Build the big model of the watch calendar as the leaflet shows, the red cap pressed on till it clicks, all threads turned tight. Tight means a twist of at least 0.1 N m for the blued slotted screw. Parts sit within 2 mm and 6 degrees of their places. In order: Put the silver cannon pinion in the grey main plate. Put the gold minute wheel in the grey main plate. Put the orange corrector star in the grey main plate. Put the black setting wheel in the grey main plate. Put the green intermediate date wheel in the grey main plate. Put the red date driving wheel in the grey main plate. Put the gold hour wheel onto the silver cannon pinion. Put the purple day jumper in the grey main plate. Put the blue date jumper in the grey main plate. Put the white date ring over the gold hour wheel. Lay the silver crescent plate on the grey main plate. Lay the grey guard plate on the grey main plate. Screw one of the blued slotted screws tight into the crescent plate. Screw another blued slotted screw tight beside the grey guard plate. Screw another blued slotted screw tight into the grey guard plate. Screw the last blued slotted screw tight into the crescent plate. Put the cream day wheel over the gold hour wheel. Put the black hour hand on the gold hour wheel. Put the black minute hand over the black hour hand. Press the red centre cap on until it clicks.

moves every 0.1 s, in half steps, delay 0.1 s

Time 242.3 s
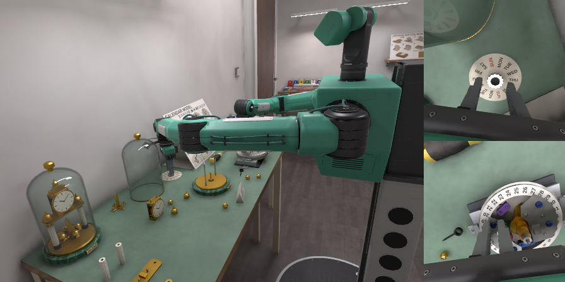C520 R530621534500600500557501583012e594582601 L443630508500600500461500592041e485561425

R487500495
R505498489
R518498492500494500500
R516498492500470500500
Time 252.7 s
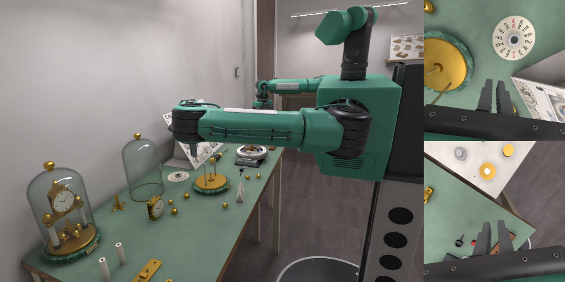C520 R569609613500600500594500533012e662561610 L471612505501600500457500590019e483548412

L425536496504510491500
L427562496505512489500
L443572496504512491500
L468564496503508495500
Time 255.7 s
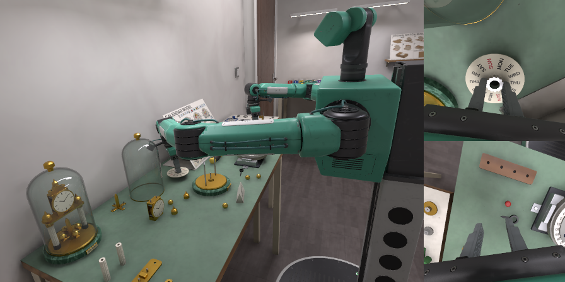C520 R554610590507600500497500400038e641568613 L454627504511599504466500594026e483561415

R486520472500568498500e475514500 L577420513500488498500
R488522474500568498500e478518499 L594440521499488498500
R485520476500568498500 L602450529500488500500
R487524476498568500500 L609464535500488500500
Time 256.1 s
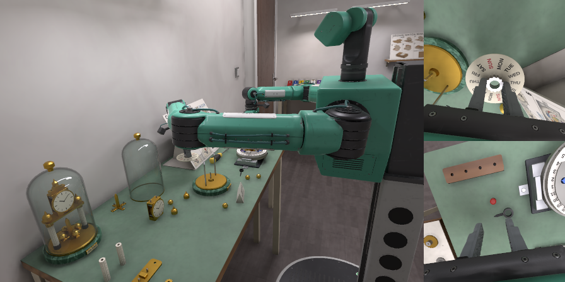C520 R551615584508600496449500414038e636570613 L469610507511599505457500590026e483551412

R489528477498566500500 L608472537500488498500e507478531
R490528481498566500500 L608478539500488498500
R492528484499568498500 L607484541500486500500
R495528486498564500500 L609488543500486500500
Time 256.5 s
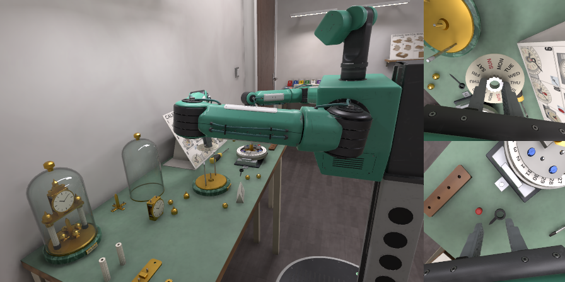C520 R548621580505599491413500450038e635573612 L492604515510599506449500586026e484546418

R497528489498558500500 L608490545500488498500
R498526493500542500500 L608492547500488498500
R499522496500526500500 L605494549500488500500
R501512496500512500500 L605498549502488500500
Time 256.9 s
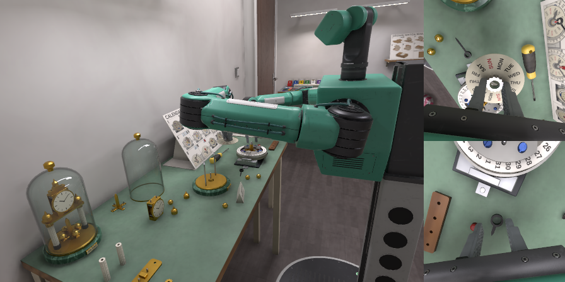C520 R547627578502599488401500490038e636575612 L515602526510599507441500581026e488543431

L603504550502488500500
L589510547500490500500e536494571
L572518541500494500500
L543526525
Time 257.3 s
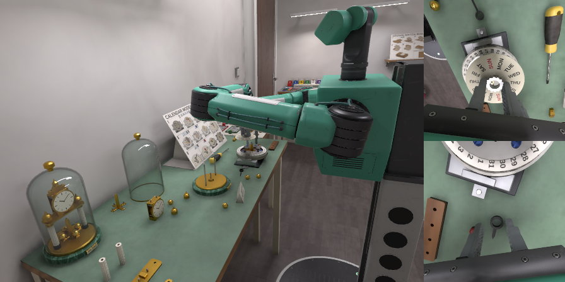C520 R547629578501599488400500495038e636576612 L537603537509599507434500575026e495541447

L517528508
L502518499
hold
hold
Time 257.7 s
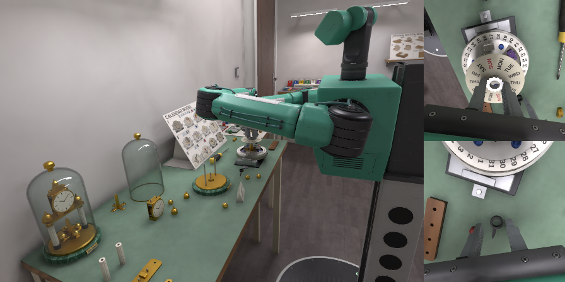C520 R547629578501599488400500495038e636576612 L543609541509599508433500575026e498544452

hold
R500498498 L501500496
L501504496
L501508496500500502500
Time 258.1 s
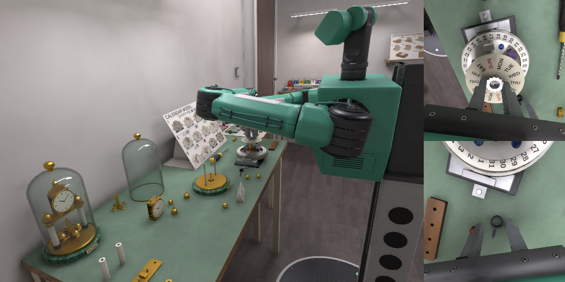C520 R547629578501599488400500495038e636576612 L543609541509599508433500575026e498544452

L500508498497500505500
L500508498494500507500
L500508498492500508500
L503508497492500508500
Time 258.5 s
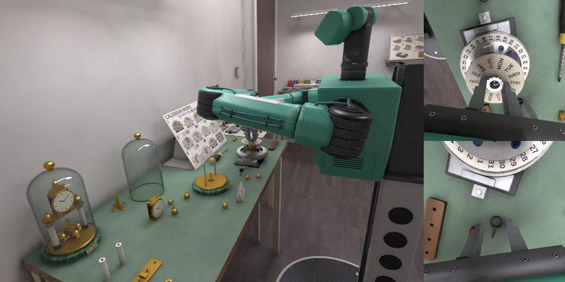C520 R547629578501599488400500495038e636576612 L543611541506600505433500575026e499544454

L503508497494500509500
L502508499494500507500
L504508501495500505500
L504506499
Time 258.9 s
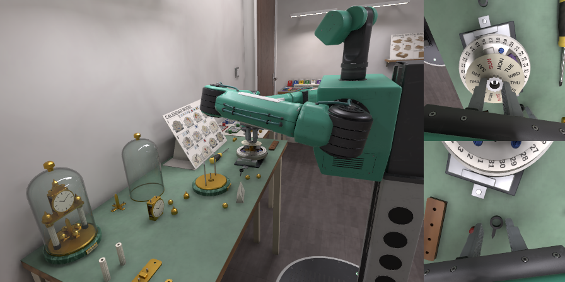C520 R547629578501599488400500495038e636576612 L543613541500600500433500575026e502543458

L502506499
L501504496
L501502494
L499502496
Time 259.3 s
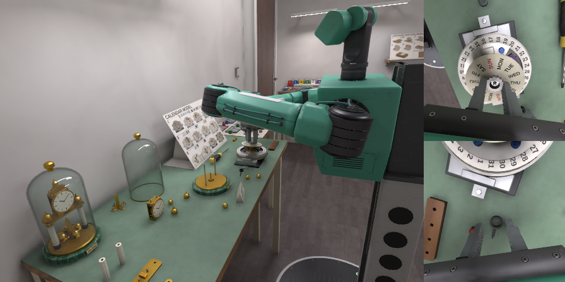C520 R547629578501599488400500495038e636576612 L543615541499600499433500575026e503543459

L497502497500500500500
L497502495
L498502493
L498502493
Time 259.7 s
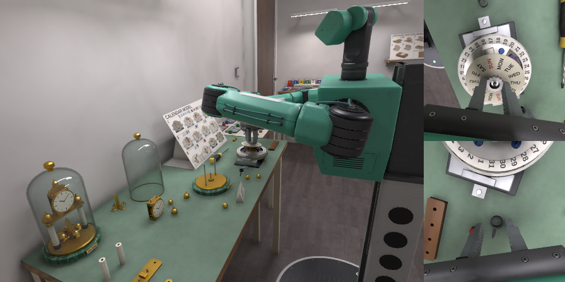C520 R547629578501599488400500495038e636576612 L543615541499600498433500575026e502543459

L497500495
L499498496505500495500
L499500496511500490500
L501500496512500486500
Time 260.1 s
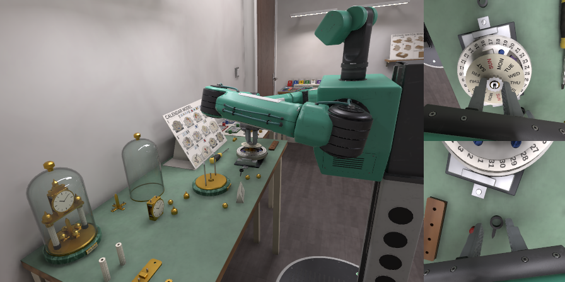C520 R547629578501599488400500495038e636576612 L543616540500600500433500575026e501544458

L500502498511500488500
L502504499506500493500
L502506499503500497500
L502508499
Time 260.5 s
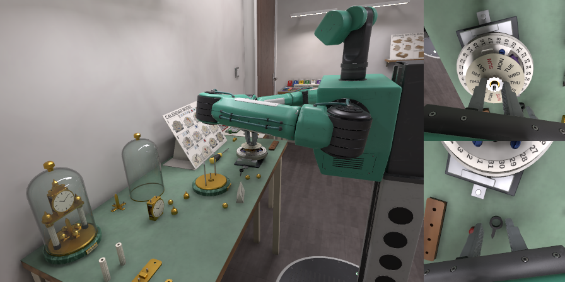C520 R547629578501599488400500495038e636576612 L543617540508599508433500575026e497548453

L500510498
L500510498
L501508496
L501502496
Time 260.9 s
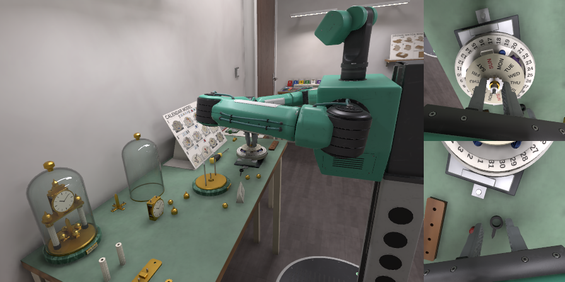C520 R547629578501599488400500495038e636576612 L543619541509599508433500575026e497549453

hold
hold
L501502496500500500510
L501502496500500500506
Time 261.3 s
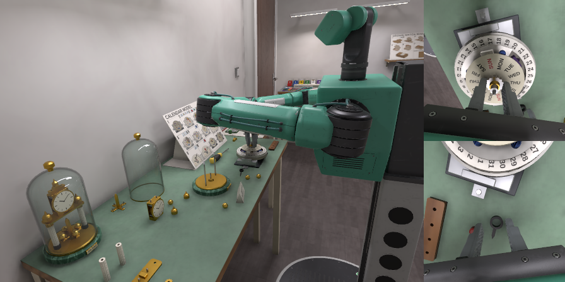C520 R547629578501599488400500495038e636576612 L543619541509599508433500575027e497549453

L500500498
hold
R500500498 L502492499
R498510500 L501474496
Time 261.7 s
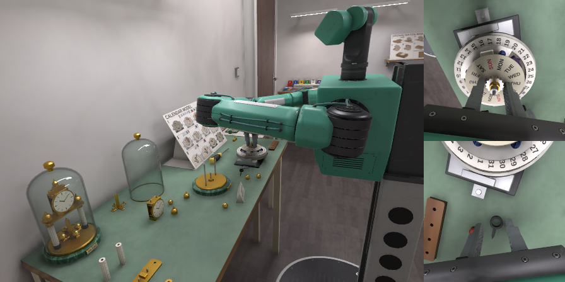C520 R547629578501599488400500495038e636576612 L543619541509599508433500575032e497550453

R496520499 L501450496
R497522497 L501420496500500502500
R500518498 L504396491
R502510499 L508382477498500501500
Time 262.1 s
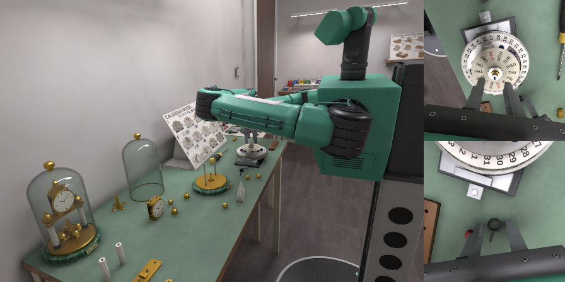C520 R546634578501599488400500495038e635577611 L543606540508599508433500575032e497544452

L512380460495500503500
L517386440497500505500
R500498498500500502462 L522394427497500505500
L527404414495500503500e498436450
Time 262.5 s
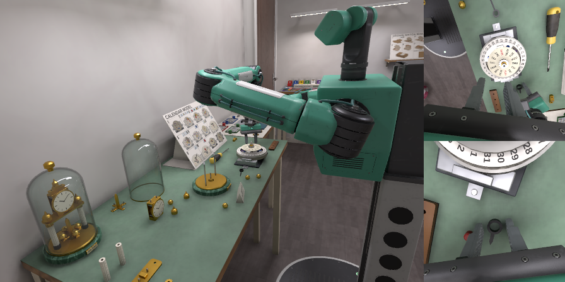C520 R546635578501599488400500495038e635578611 L545582531505600506433499575032e498530446

R500498498 L530414404495500503500
L532426397495500505500
L533436393495500505500
L533452391495500503500
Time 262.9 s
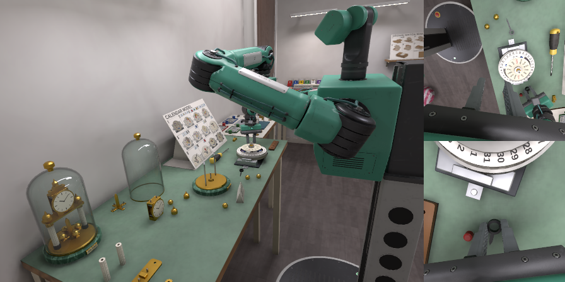C520 R546635578500599488400500495022e636578611 L552564510502600503433499575032e497516434

R501494496 L531472399495500503500
R500474494 L522500427
R498456491500492500500 L514520458
R497454487500470500500 L507518481
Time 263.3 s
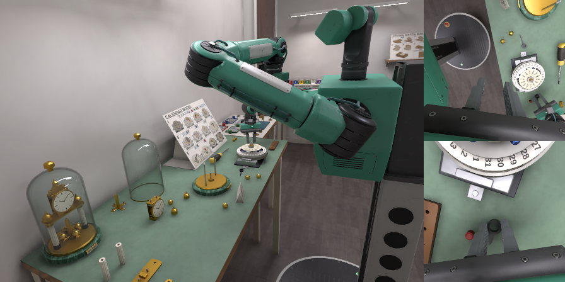C520 R546631578500599488400499494022e636577611 L557560492500600501433499575032e496511422

R499460481500448500500
R498462475500436500500 L501500496
R499460471500432500500
R499460471500432500500e465490500
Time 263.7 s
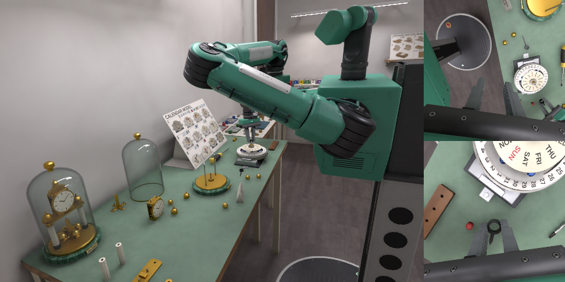C520 R545623574505599489410499456022e631576612 L558562491500600500433500575032e495512422

R499464469500432500500e463488499
R500466467500432500500
R498468465500432500500
R498468465500432500500
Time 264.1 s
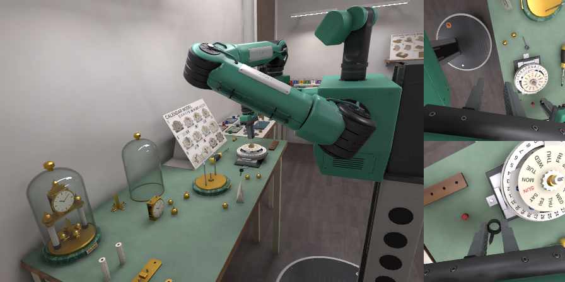C520 R545615567510599493444499417022e624574611 L558562491500600500433500575032e495512422

R499470463500432500500
R497474462500432500500e464482497
R497474462500432500500e462468497
R496476460500432500500e462460497
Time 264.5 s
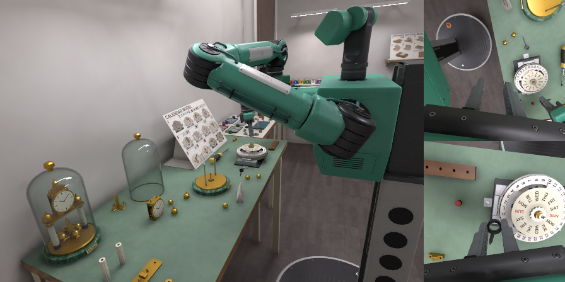C520 R544610560512599499492500400022e616572610 L558562491500600500433500575032e495512422

R496478458500432500500e462468495
R496478458500434500500e461464492
R496480458498434500500e465464491 Le500498498
R494484457498432500500e465478491
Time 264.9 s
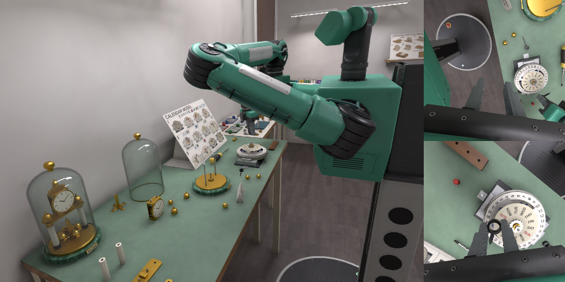C520 R543605551511599505542500409022e608563609 L558562491500600500433500575032e496512422

R494488457500432502500
R496496458500438500500e466488489
R495502464500448500500e469478490
R496516476500470500500e481488493
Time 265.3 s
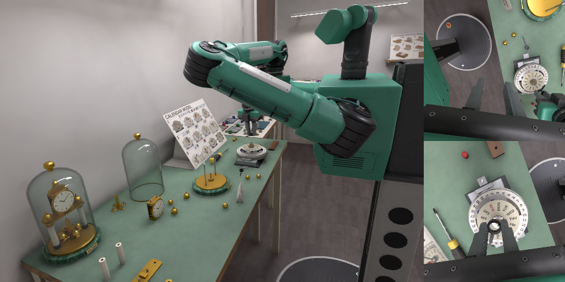C520 R542604543508599510580500440022e600559607 L558562491500600500433500575032e496511421

R499528485
R501520494
R503506497
hold
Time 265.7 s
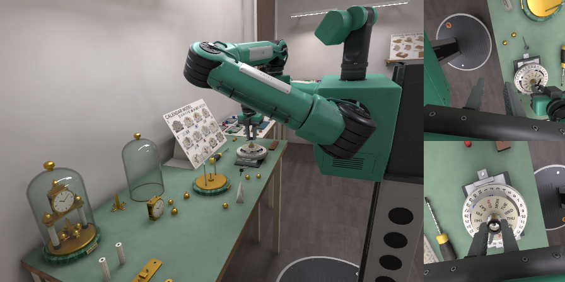C520 R541608541507599510585500447022e597559606 L557562491500600500433500575032e496511421

hold
hold
hold
R499500498
R497504497
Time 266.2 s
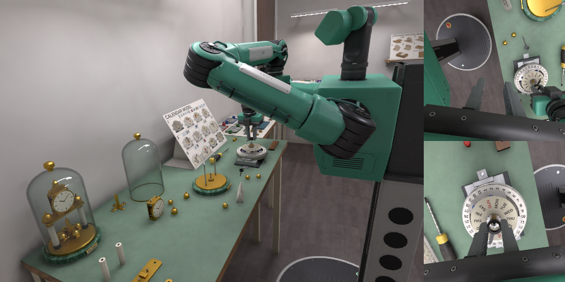C520 R542608540507599510584500446022e598559606 L558562491500600500433500575032e496511421

R495506495502498500500
R499508496505498497500
R501508496510500494500
R501508496510500494500
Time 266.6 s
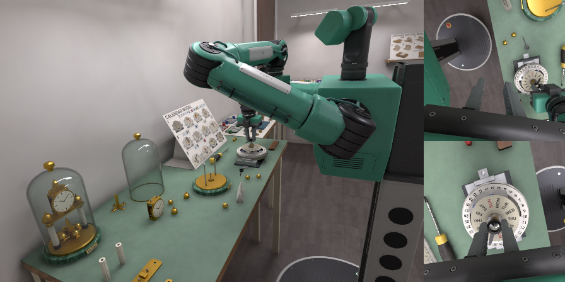C520 R541610540509599514585500447022e595559605 L558562491500600500433500575032e496511421

R500508498510500494500e478490490
R500510498510500494500e478486490
R499508496509500496500e480486491
R500506494507500498500e480486489
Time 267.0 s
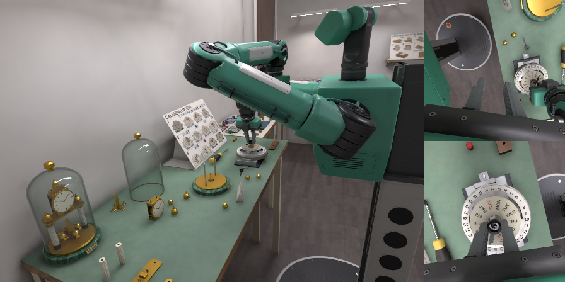C520 R541612540513597520585500447022e591558603 L557562491500600500433500575032e496511421

R500506494e487488493
R501506496e495500497
R500504498e500504500
R500502500500500500500
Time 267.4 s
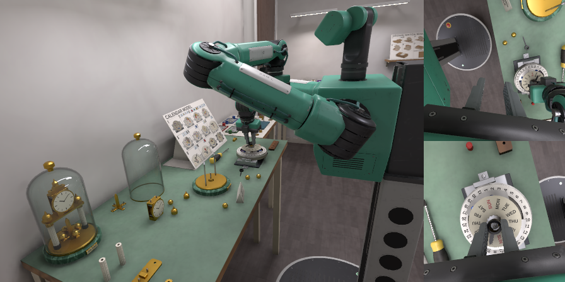C520 R540614540514597522585500447022e589556602 L558562491500600500433500575032e496511421

R502500500
R504500499
R506500500
R503500503
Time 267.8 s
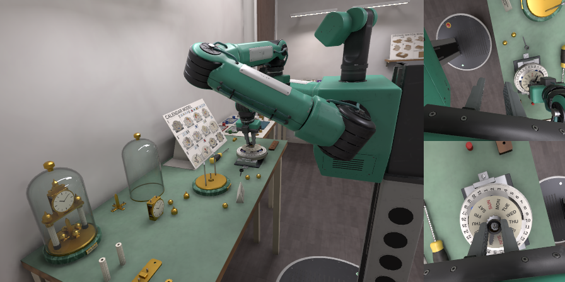C520 R541614540514597522585500447022e589556602 L557562491500600500433500575032e496512421

hold
R502500500
R502500499495500503500
R502500499488500507500
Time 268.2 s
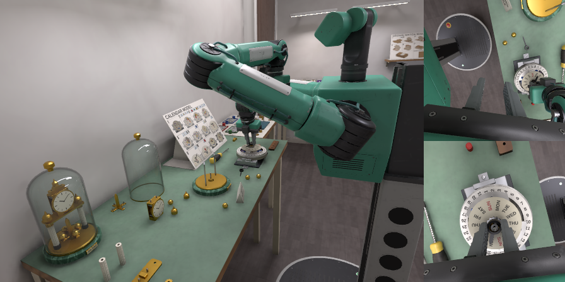C520 R541615540513597521585500447022e590556602 L557562491500600500433500575032e496512421

R500500498485500509500
R500502498485500509500
R499502496490500508500
R499504496
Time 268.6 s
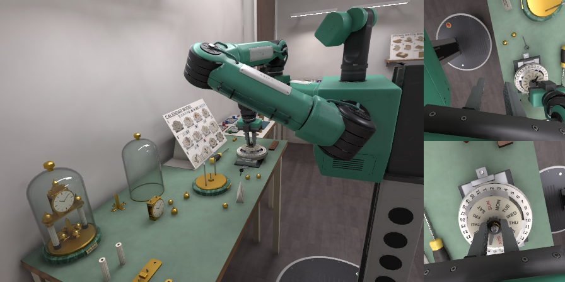C520 R541615540507599511585500447022e596558605 L558562491500600500433500575032e496512421

hold
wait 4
R501498496
hold
hold
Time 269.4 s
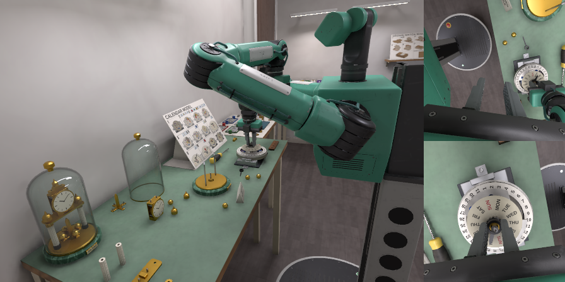C520 R541616540506599510585500447022e597559606 L558562491500600500433500575032e496512421

R501498496500500500510
R501498496500500500507
hold
R500486498
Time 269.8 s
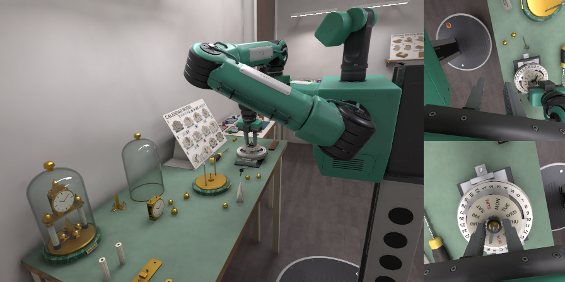C520 R541616540506599510585500447029e597559606 L558562491500600500433500575032e496512421

R500466498
R498446491
R491438479500500500504
R477458451498502501500
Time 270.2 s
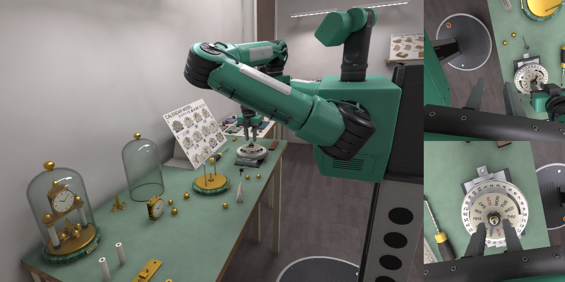C520 R540608539506599510585500447032e596556605 L558562491500600500433500575032e496512421

R460494420495502505500e427496463
R450530401493502504500e411512451
R449554399491502504500
R456572411490502506500
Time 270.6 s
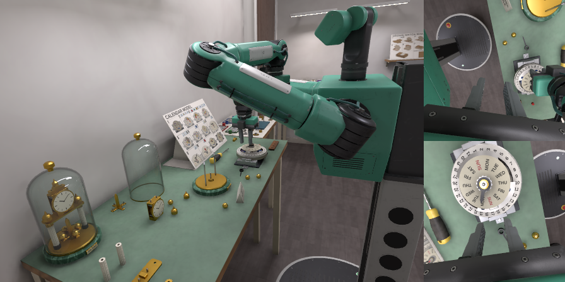C520 R531609522504600506584500446033e582554598 L557562491500600500433500575032e496511421

R468584430492502506500
R482582454495502505500
R491566477
R498540491497500503500
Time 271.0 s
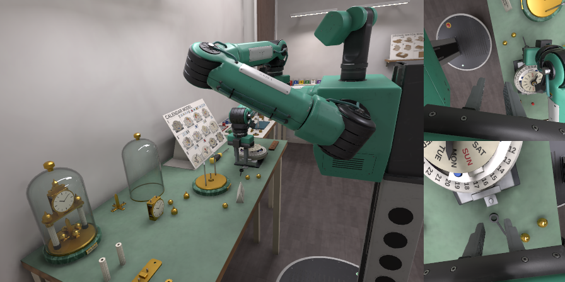C520 R525626509501600501583499445033e570565589 L557562491500600500433500575032e496511421

hold
R502502499
hold
hold
hold
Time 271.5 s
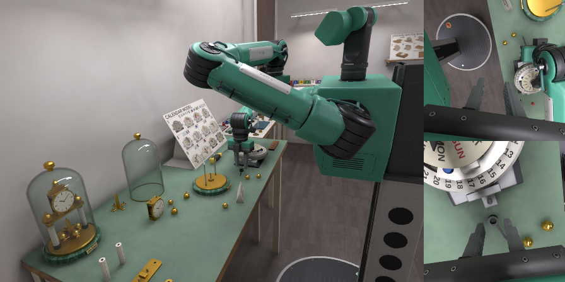C520 R524630508500600500583500445033e570569589 L557562491500600500433500575032e496511421

R502498500
hold
R502498500
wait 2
R500500498
R499508498500502500500
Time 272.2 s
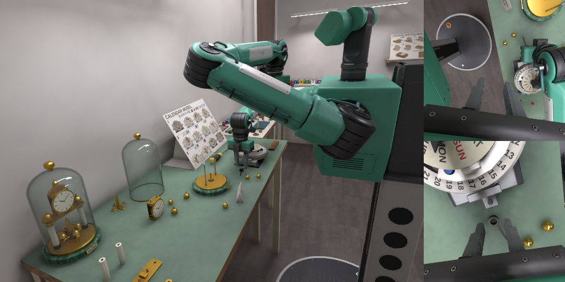C520 R525630509500600500583500445033e571569589 L557562491500600500433500575032e496511421

R499518498500504500500
R500522498500504500500
R500520498
R500510498
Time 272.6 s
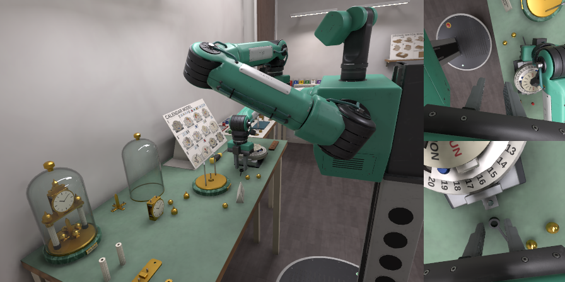C520 R524634509500600500582500443033e571571589 L557562491500600500433500575032e496511421

R500502498
R502500499
R502500499500500500467
hold
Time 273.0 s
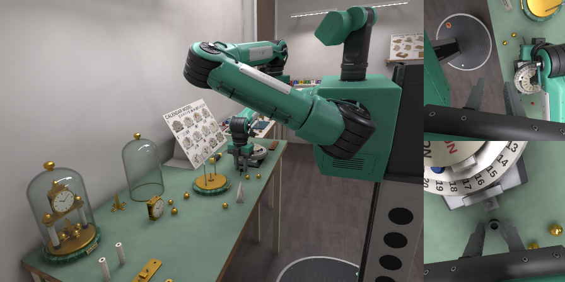C520 R524635509500600500582500443033e571571589 L557562491500600500433500575032e496511421

hold
hold
hold
hold
R500480498500504500500
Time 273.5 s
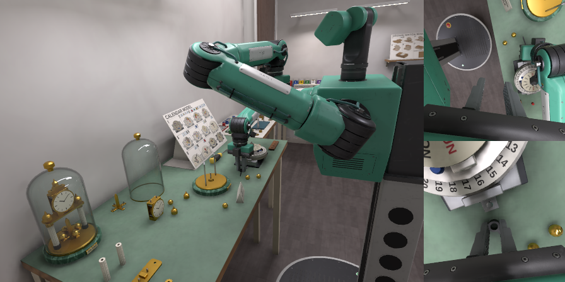C520 R524635509500600500582500443018e571572589 L557562491500600500433500575032e496511421

R502462500500512500500
R501456502502530500500
R503460503502548500500
R507462506500560500500e506480508
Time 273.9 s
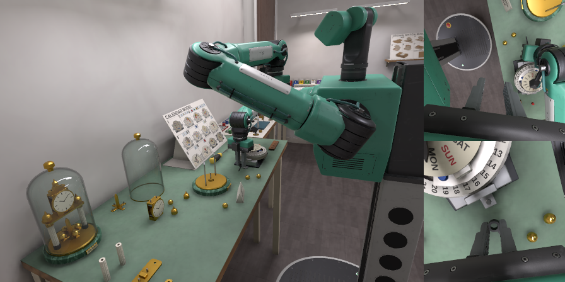C520 R524628509500600500572500430018e571569589 L557562491500600500433500575032e496511421

R508460510500566500500
R509460515500566498500
R510462517500566498500
R512464519500566500500
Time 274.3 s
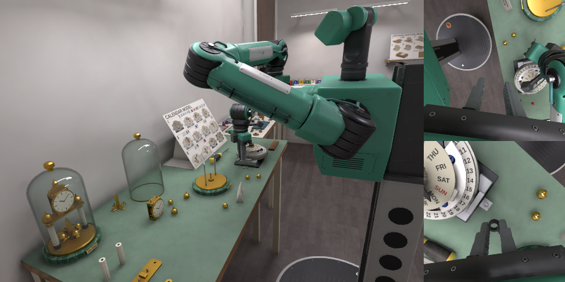C520 R526620512500600500531500405018e573565591 L557562491500600500433500575032e496511421

R515466522500566500500
R515468524500566500500
R516470527500568498500
R516472527500568498500
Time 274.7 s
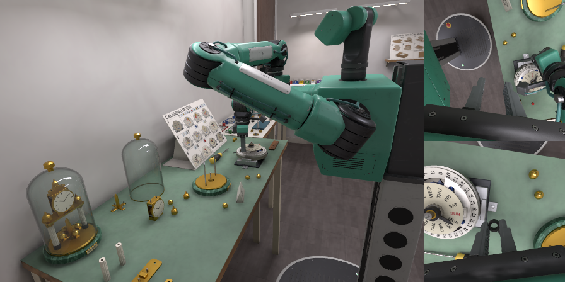C520 R529613517500600499481499402018e578562595 L558562491500600500433500575032e496511421

R516474527502566499500e526480519
R518474527502566499500
R518476529500566500500
R519478531500566500500
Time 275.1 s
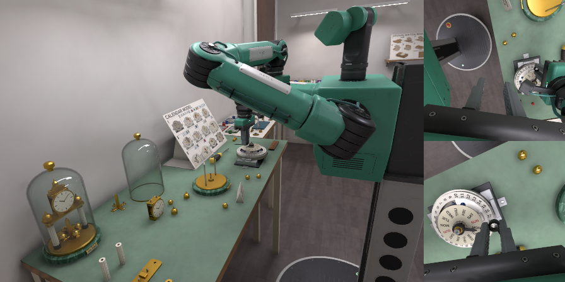C520 R532607523500600500436500423018e584558599 L557562491500600500433500575032e496511421

R519480531500566500500
R518484533500566498500
R520486534500568498500
R520488534502568499500
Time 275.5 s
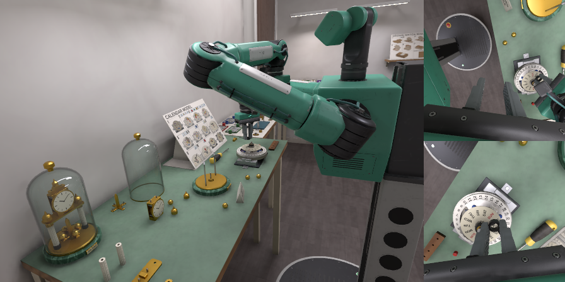C520 R536603531500600499407500464018e592557604 L558562491500600500433500575032e496511421

R521494532502566500500e539490516
R518502529500560500500
R515512524500552500500
R511526513500532498500
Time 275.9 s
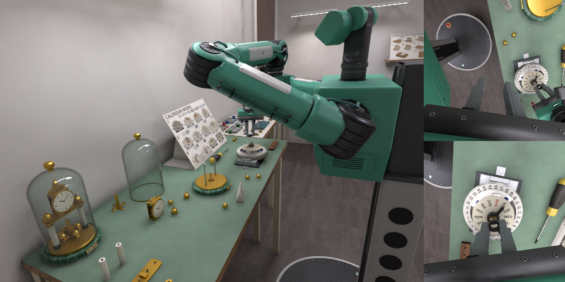C520 R540604539500600500401500515018e603556608 L558562491500600500433500575032e496511421

R505534503500512500500
R500522498
hold
R503498497
